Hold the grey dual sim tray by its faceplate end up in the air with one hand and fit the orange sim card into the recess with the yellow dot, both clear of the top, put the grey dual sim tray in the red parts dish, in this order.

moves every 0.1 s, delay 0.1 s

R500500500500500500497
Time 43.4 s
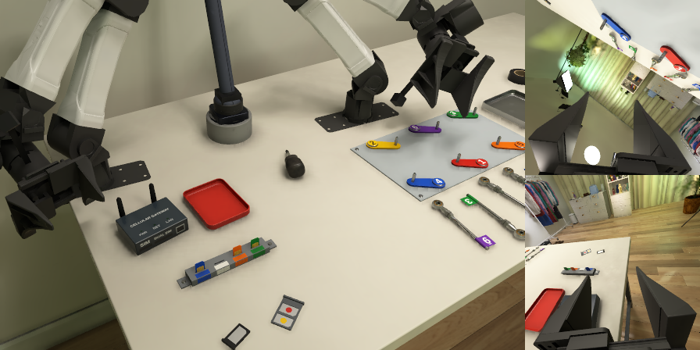C537 R435607370569531434430505429075 L589607442507520402592537515075

R502500500499498501500 L498500497501501500500
R505500500497495504492 L496501492503503500497
R510500501494490508500 L491501482507506499500
R516499501490484512491 L485500470510508497500
R521499502487479516500 L479498458512511496500
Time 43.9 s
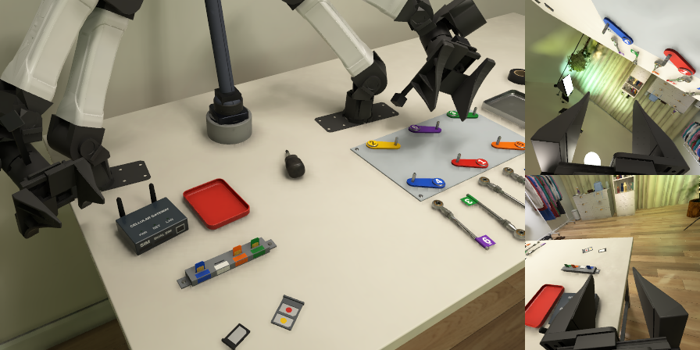C537 R438607370573532439437495422055 L586608437501528404593536511072

R524500503485475518491 L476497449513512495495
R525501504484473520500 L473496443513512494500
R526502504484473520491 L469499441513512494500
R526502505483472520500 L465503440513513494500
R526503505484472520495 L463506440514513493496
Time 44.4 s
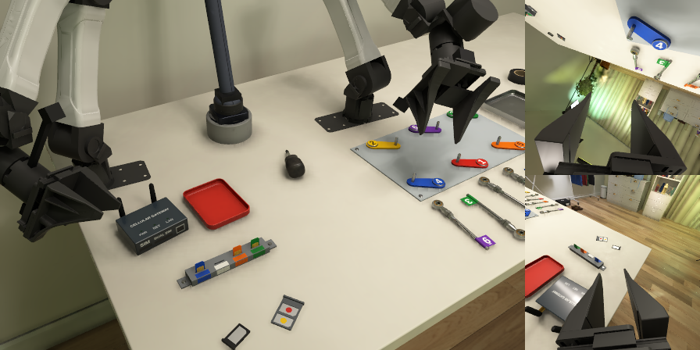C537 R450607372582544462480460411032 L573609412485549414596526499063

R526504505484472520500 L461508441513513493500
R525505505484472521500 L460509442513512492500
R525506505483472521500 L458510445512512492500
R524508505484473520500 L456512447512511492496
R524510505484473520500 L454513450512511493500
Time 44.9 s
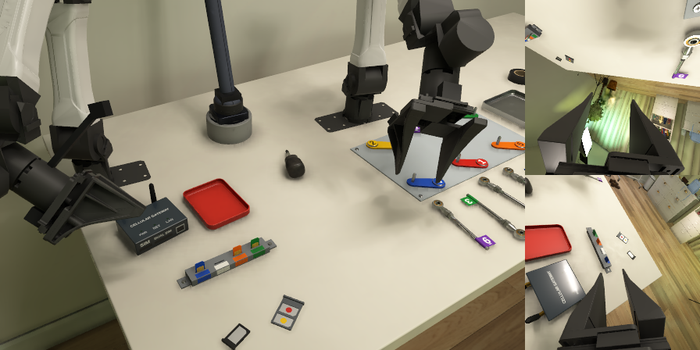C537 R459609373578559481525442423032 L558611390479564426598517486059

R524511504484472520500 L451514453512511492500
R524511503483472521500 L450515455511511492500
R524511503483472521500 L448517457510511492496
R523511503484473520500 L447518459510511492500
R521510503485475518500 L445519462510511491500
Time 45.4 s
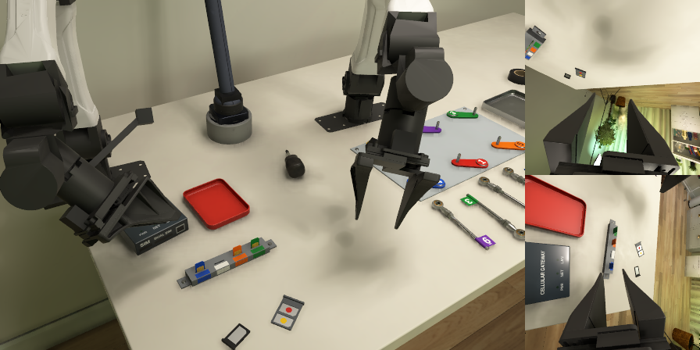C537 R470614374563578493568441457032 L537617370476576440596509473055

R517508502488479516500 L445519465509511491500
R513506501491484512500 L445519469509511491497
R508504500494490508500 L451521476508509492500
L460524483506507494500
L473524491505505495500
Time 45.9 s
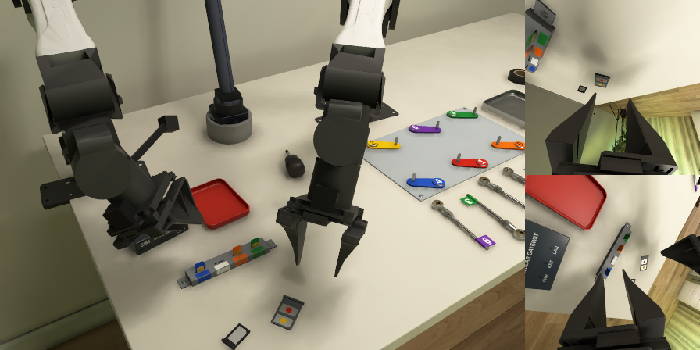C537 R475616375551586494584449481032 L516624357478585452592501461052

L483521495503504497500
L492514497
hold
hold
L499500498
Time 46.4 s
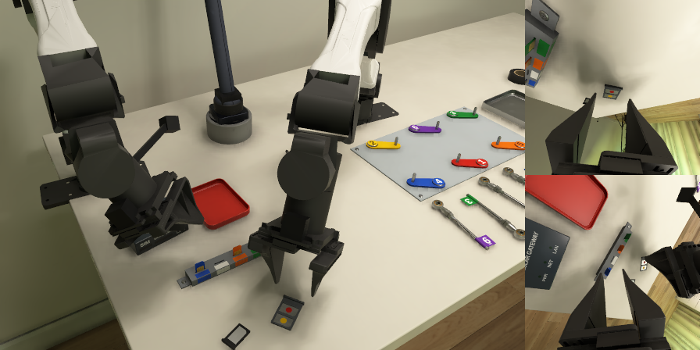C537 R475616375551586494584449481032 L512630356479587455591500458052

hold
L500501498499500500495
L499504497
L499508498500501499497
L501514499
L501518499501501500500
L500518499
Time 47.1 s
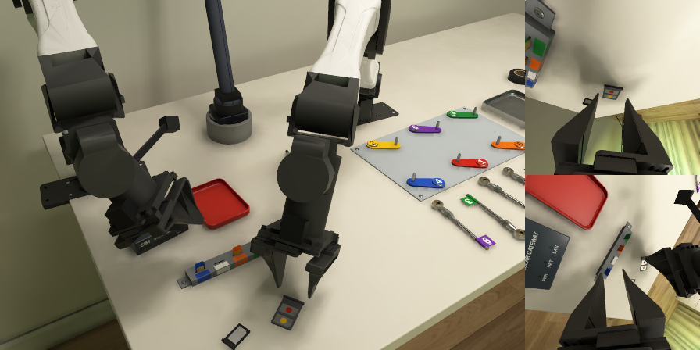C537 R475616375551586494584449481032 L512632355479587455590500457044

L498514500
L499510500
hold
hold
hold
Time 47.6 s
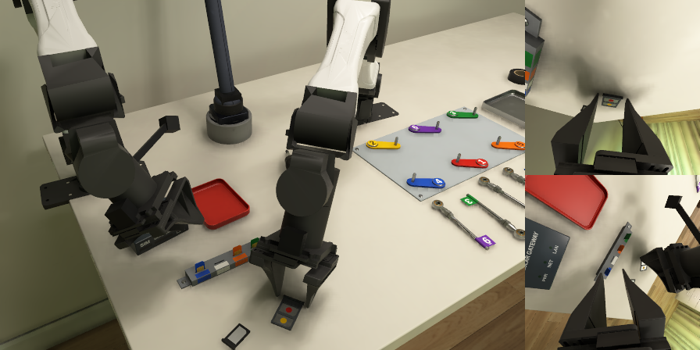C537 R475616375551586494584449481032 L511635355478586455590500457044

L500507501
L500508501
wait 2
L500508501501500500460
L500508501501500500460
L500507501501500499460
L501508502501500499490
L502506501501500499490
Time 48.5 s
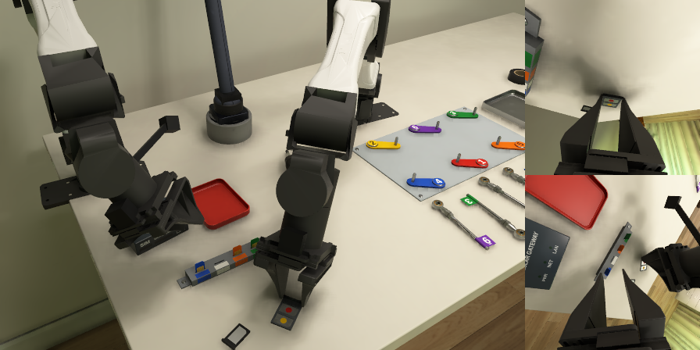C537 R475616375551586494584449481032 L511635354478586454590500457031

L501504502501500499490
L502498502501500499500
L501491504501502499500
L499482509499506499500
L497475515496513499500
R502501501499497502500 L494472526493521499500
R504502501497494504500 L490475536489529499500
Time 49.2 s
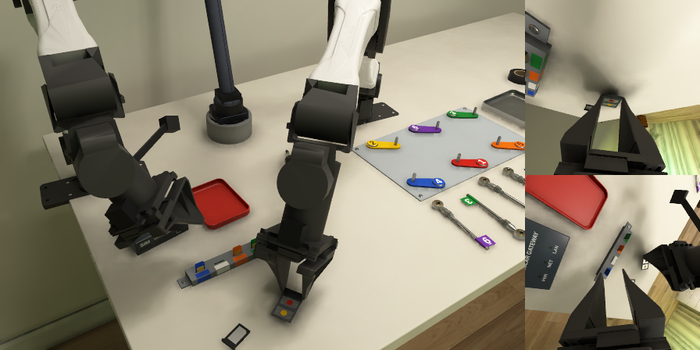C537 R475616375551586494584449482032 L511629359473586456584498446031

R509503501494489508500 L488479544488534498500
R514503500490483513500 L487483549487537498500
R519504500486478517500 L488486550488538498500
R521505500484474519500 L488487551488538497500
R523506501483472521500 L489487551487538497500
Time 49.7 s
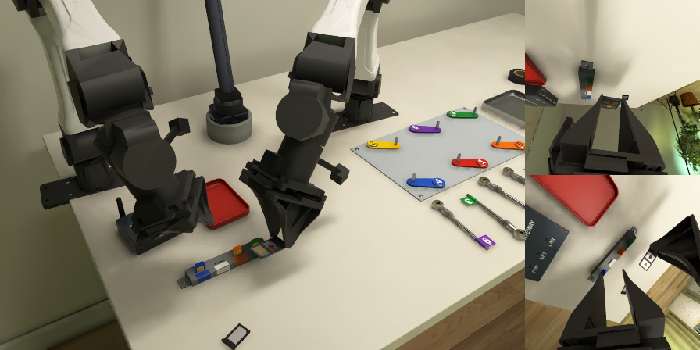C537 R482618375536593491593465511032 L505622379453579461545483412031

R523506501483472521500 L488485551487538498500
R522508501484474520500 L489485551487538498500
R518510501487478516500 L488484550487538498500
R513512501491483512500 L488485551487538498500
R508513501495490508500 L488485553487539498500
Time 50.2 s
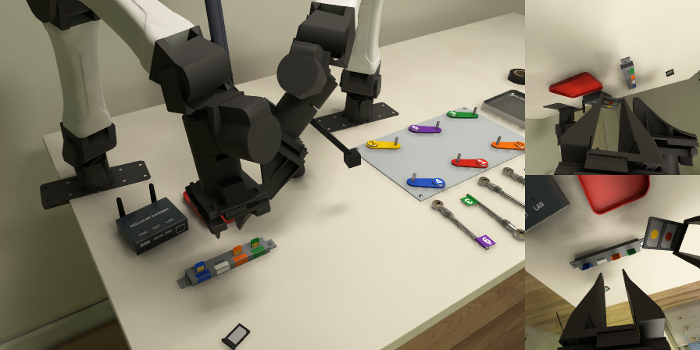C537 R490621375517596480589494546032 L501616398439575475496466406031

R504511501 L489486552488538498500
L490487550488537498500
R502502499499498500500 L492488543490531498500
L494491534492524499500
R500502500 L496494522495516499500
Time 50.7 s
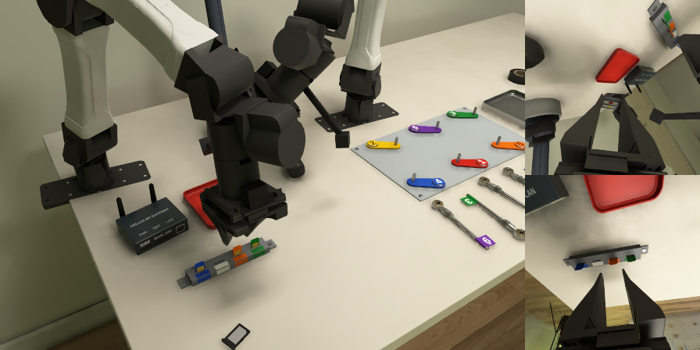C537 R491624375514597478586499551032 L497610418433574496450452428031

L498497512
hold
hold
hold
R501505500499501500496
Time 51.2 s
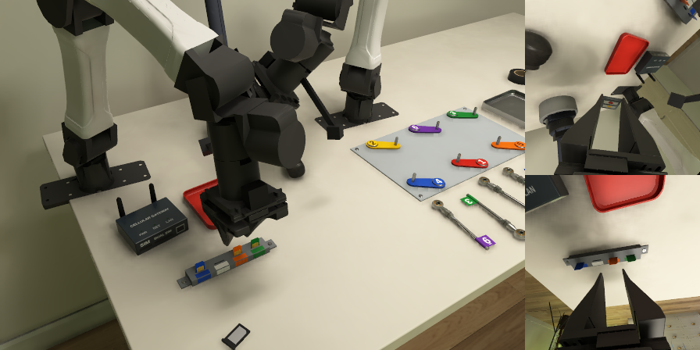C537 R491624375514597478586499551032 L496610422434575500443450434031

R502509500499502499494
R502513501499502498500
R502514501
R501514500499501499500
R501511500
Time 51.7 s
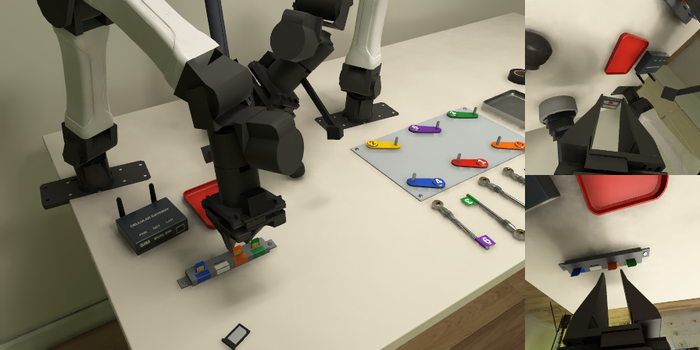C537 R492628375515596477587498549026 L496610422434575500443450434031

hold
hold
hold
R499504501
hold
R500504502
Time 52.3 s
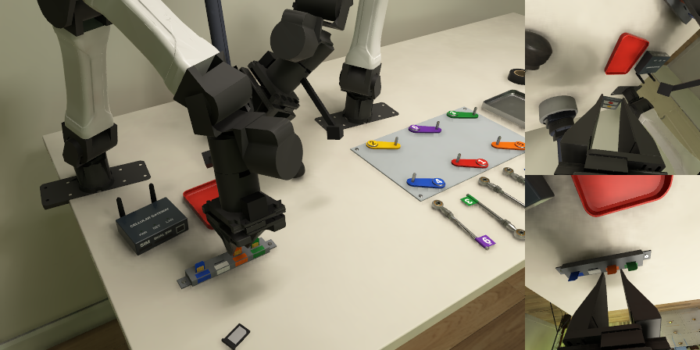C537 R492630376516596476587498549026 L496610422434575500443450434031

hold
hold
hold
R499503500500500501486
hold
hold
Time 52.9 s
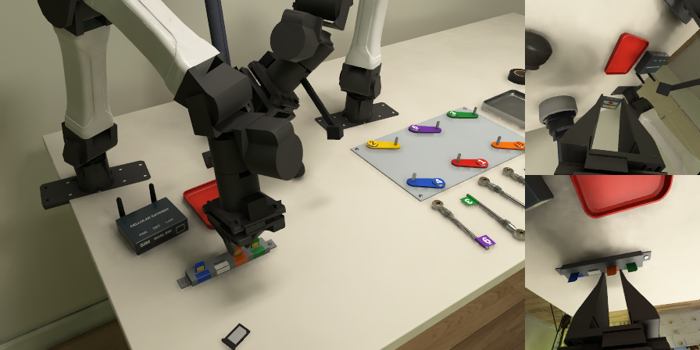C537 R492630375516596476587498549014 L496610422434575500443450434031

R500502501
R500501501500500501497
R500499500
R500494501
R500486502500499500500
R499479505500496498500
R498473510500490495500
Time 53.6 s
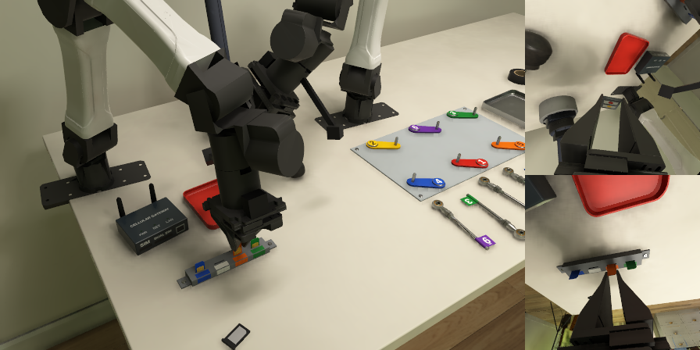C537 R492627376516596477586498550014 L496610422434575500443450434031

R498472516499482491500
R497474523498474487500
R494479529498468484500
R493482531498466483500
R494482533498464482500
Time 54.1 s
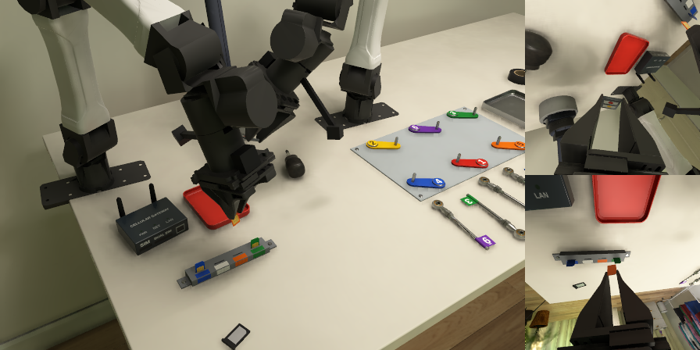C537 R490615387544589488556484581014 L496610422434575500443450434031

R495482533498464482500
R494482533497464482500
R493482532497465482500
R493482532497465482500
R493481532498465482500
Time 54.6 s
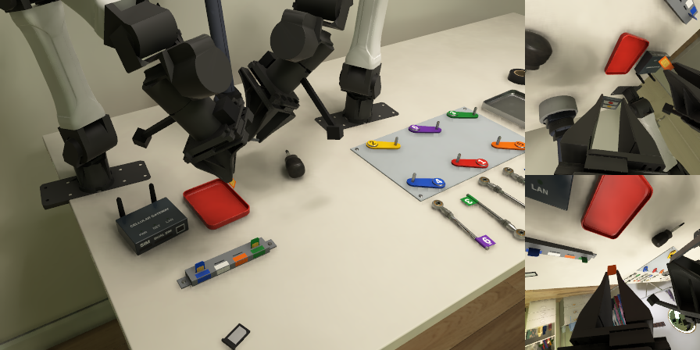C537 R488608399564576511508479597014 L496610422434575500443450434031

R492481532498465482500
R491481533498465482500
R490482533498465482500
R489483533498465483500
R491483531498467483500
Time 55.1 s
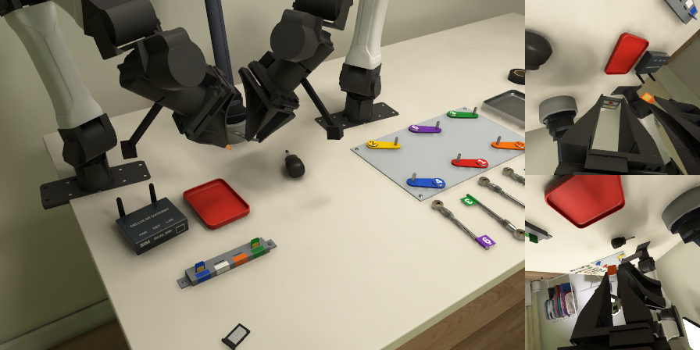C537 R484601413567559545453487587014 L496610422434575500443450434031

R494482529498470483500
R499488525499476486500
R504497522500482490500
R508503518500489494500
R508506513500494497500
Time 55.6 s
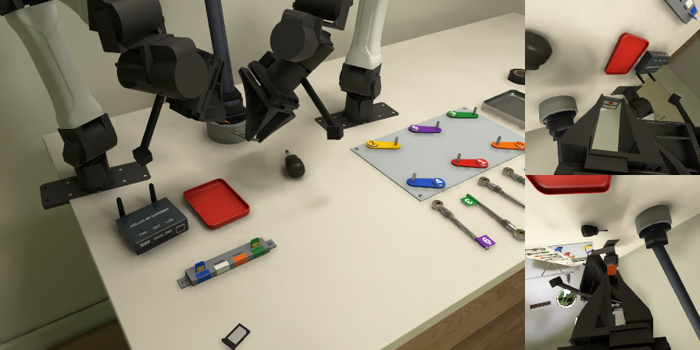C537 R484598424558549565425500566014 L496610422434575500443450434031

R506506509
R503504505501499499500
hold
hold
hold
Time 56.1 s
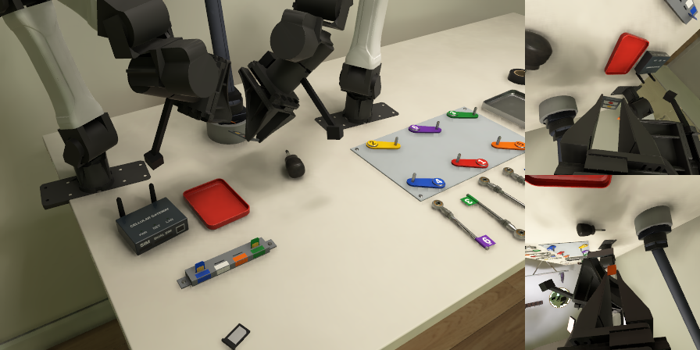C537 R485599425557548566424501565014 L496610422434575500443450434031

R501502503499500501500
R503505504498500503500
R505509505497501506500
R506512505496502507500
R506514505497502506500
R505512504498501504500
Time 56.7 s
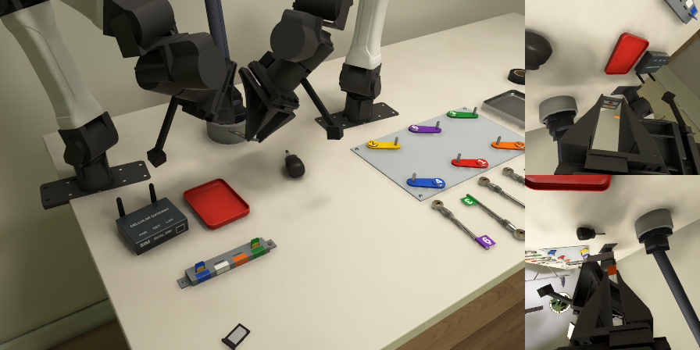C537 R487602427555554564425498566014 L496610422434575500443450434031

R503510502
R502506502
R501504501
hold
hold
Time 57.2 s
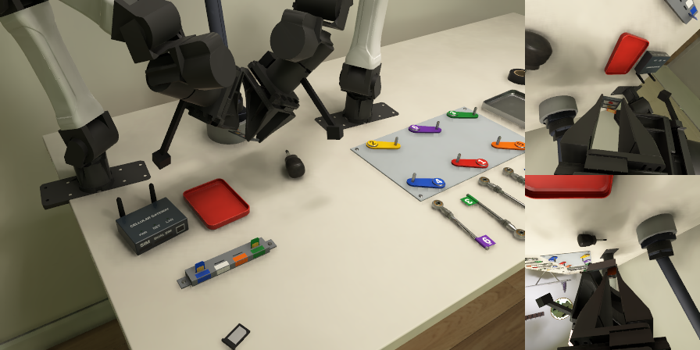C537 R488604428554556563425498566014 L496610422434575500443450434031

R500503501499500502500
R500504500498501503500
R501505500497501504500
R501505499497501503500
R502504499
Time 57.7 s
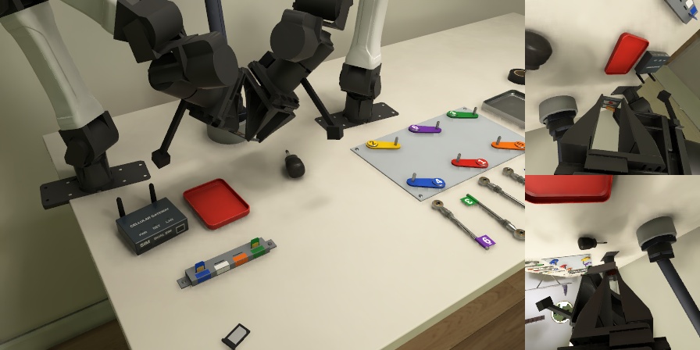C537 R488605428553559561426497567014 L496610422434575500443450434031

R502504497498501502500
R503505497
R503505497
R503505497498500501500
R503505498
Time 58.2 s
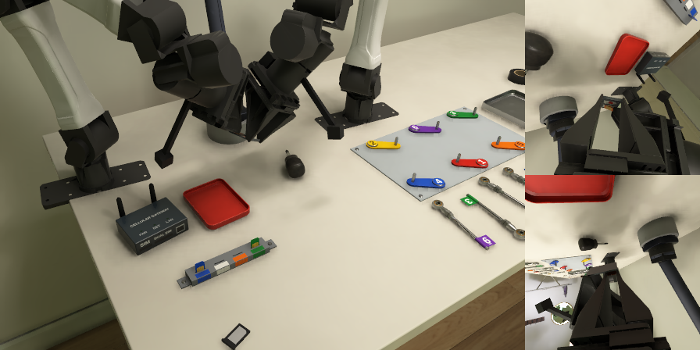C537 R489606428552559561426497567014 L496610422434575500443451434031

R502504499497500500500
R500503500
R499503499498500499500
hold
hold
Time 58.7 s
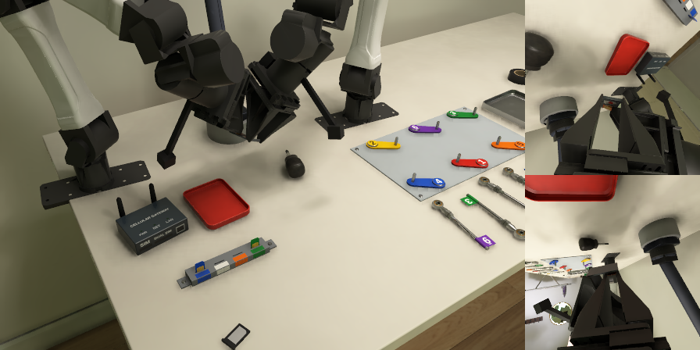C537 R490606429553559561425499566014 L496610422434576500443451434031

R499503500
R500503499
R501504498498500500500
hold
R501503498498500499500
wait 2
R500503498498499500507
hold
R500503499499500500500
hold
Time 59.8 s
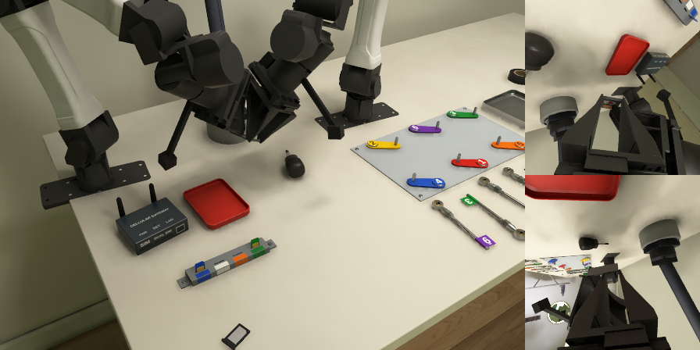C537 R490607428553559561425500566021 L496610422435576500443451434031

R500502499499500500500
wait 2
R499500499
R497497497500501501500
R494493495500501502500
R490487491500501503503
R485483484500504502500
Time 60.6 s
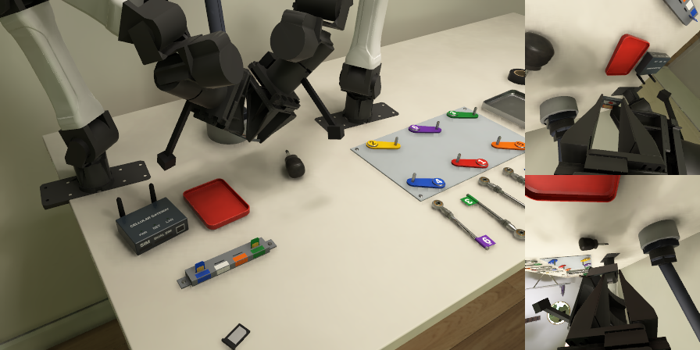C537 R489606427552560560425499566021 L496610422435576500443451434031

R480482476500507501508
R475486464500514500500 L495500499502501500500
R473490454501521499509 L493503495505500498500
R472494446501527499500 L488509488509499495500
R472496442500530499509 L484515482513498491500
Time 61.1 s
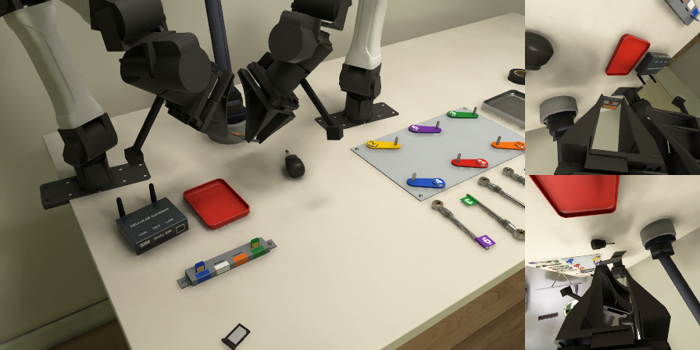C537 R479601413562561550439498579040 L495611421436577502442454433031

R470497441500531499500 L482520477516497488500
R470497441500532499508 L481523476517496487500
R470497442500531499500 L482524475518496486500
R472498446500529499503 L482524477517496486500
R478498456501523499500 L485524480515497488500
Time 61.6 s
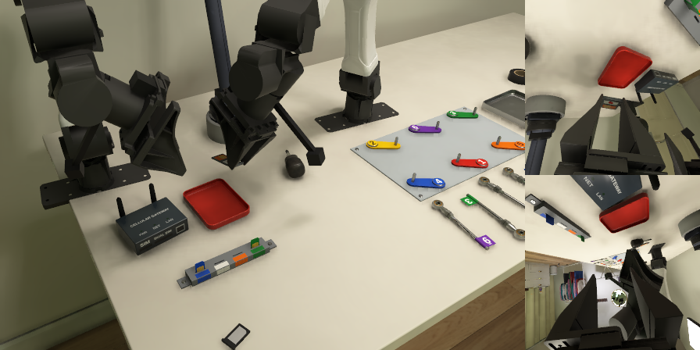C537 R465600386578561513484498599060 L487619410451585520440484421031

R484498468501516499500 L488523486513497490500
R491498481500509499500 L493519492509498493500
L495515496506499495500
L498509498
hold
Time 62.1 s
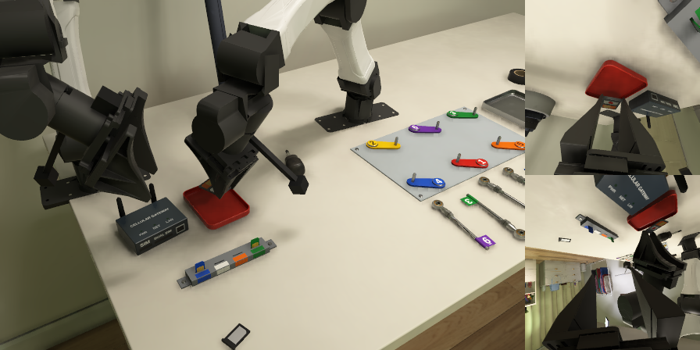C537 R461600378579561502498498600060 L484627406458586530442500419031

hold
hold
L499505500
L499510500501500500500
L499516501501500501500
L499521503502500501500
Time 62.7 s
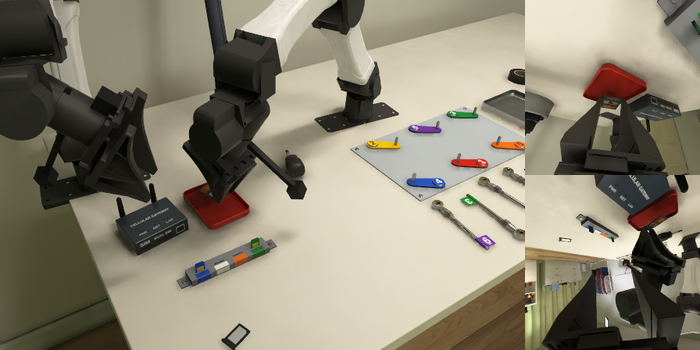C537 R461600378579561502498498600060 L483629405458586530442499419031

L499522504502500501500
L499518503
L500513501
L501509500
hold
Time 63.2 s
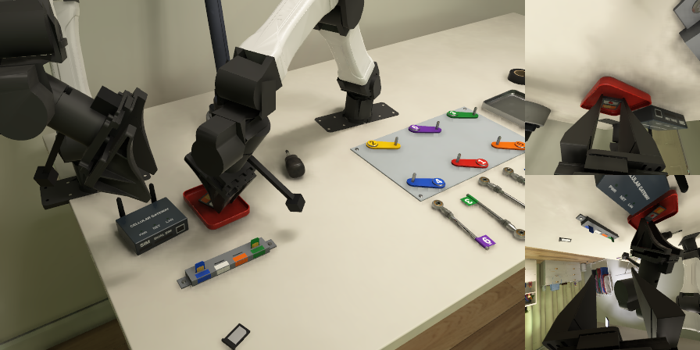C537 R461600378579561502498498600060 L483634406457585530442500419031

hold
L500508501501500500511
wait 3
L502505502
L502501502
L502493503501500499503
L504480505
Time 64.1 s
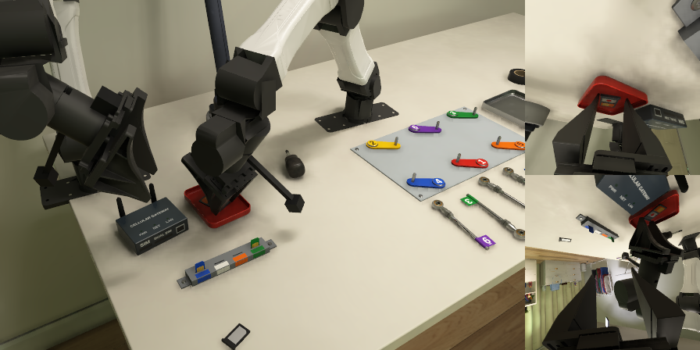C537 R461600378579561502498498600060 L483633407457585531442501419045

L508466507500500500510
L511453512
L513452514499500501505
L512460513
L509474510
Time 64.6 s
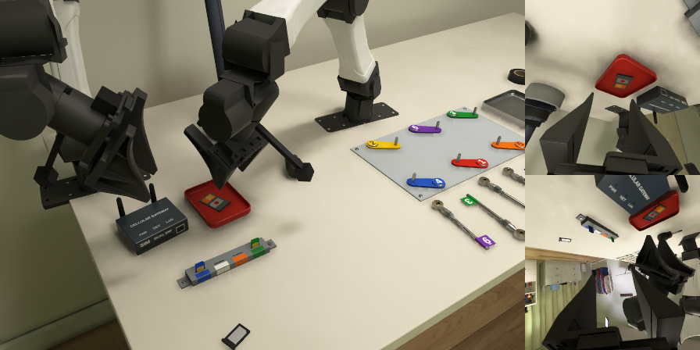C537 R461600378579561502498498600060 L488618411457585532442501419060

hold
L502493502
hold
hold
hold
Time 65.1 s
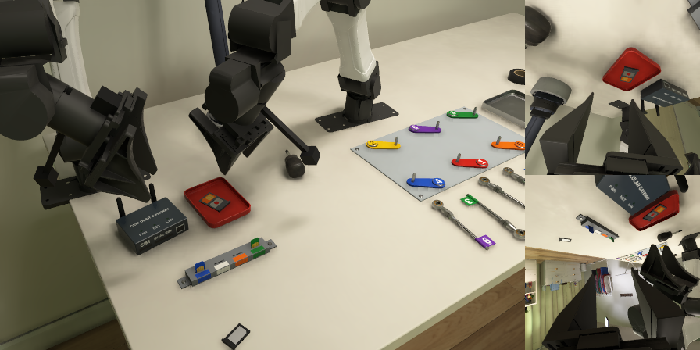C537 R461600378579561502498498600060 L489616413457585532442501418060

hold
hold
hold
hold
hold
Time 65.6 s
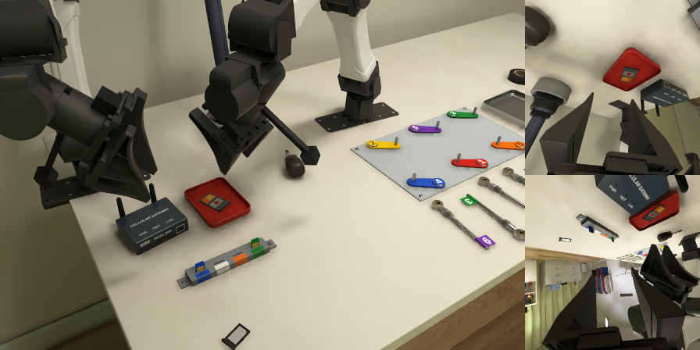C537 R461600378579561502498498600060 L489615413457585532442501418060

done
